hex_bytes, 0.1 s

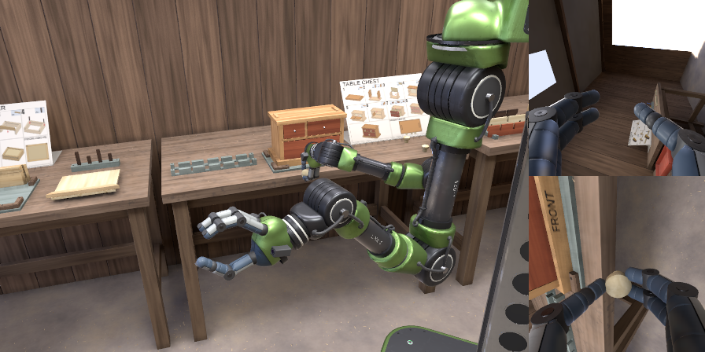R 124 652 1453, -20 81 55, 29 59 -75, 21, tips 0 -20 145, 12 18 146, -12 19 146. L -110 375 563, -86 -25 -43, -23 97 -11, 40, tips 0 29 145, 12 -28 147, -12 -28 147. Base. Camera 1489, -2 41 91, 100 5 0

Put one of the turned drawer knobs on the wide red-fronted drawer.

8397D27FE8858467A6F41800800800800800800800800800800800800800800800AEB800800800800800800800800800800800800
